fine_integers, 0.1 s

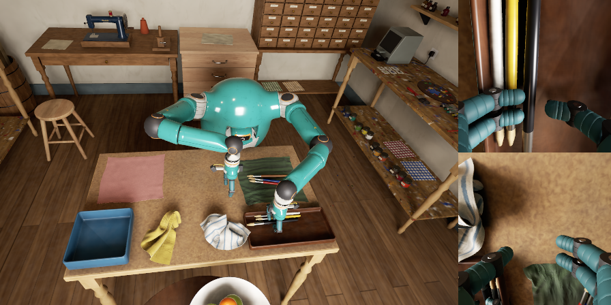R 477 -105 98, 6 0 -100, -100 1 -6, 49, tips 0 -34 145, 12 33 147, -12 32 147. L 613 67 16, -3 -2 -100, 100 3 -4, 20, tips 0 19 129, 12 -18 131, -12 -18 131. Base. Camera 1189 -264 1000, -71 14 -69, 13 99 7
47690,-10486,9834,-21774,22030,-658,4903,0,-3364,14521,1152,3251,14662,-1152,3245,14653,61292,6696,1601,-21821,-22451,612,2008,0,1913,12930,1152,-1780,13064,-1151,-1831,13076,0,0,0

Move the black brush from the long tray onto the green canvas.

47692,-10486,9829,-21774,22031,-656,4930,0,-3341,14525,1151,3228,14664,-1152,3197,14653,61288,6711,1593,-21821,-22449,604,2080,0,1930,12932,1151,-1879,13064,-1151,-1806,13065,-1,1,0
